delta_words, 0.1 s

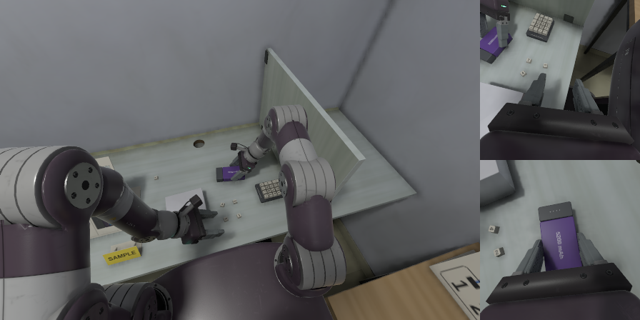R -28 744 511, -57 82 -5, -11 -1 99, 65. L -78 619 223, 65 71 27, 40 -1 -92, 54. Base. Camera 772, 0 79 61, 100 0 0

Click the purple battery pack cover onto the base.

R up 6 tipright 1 close 10 L away 1 B500500500
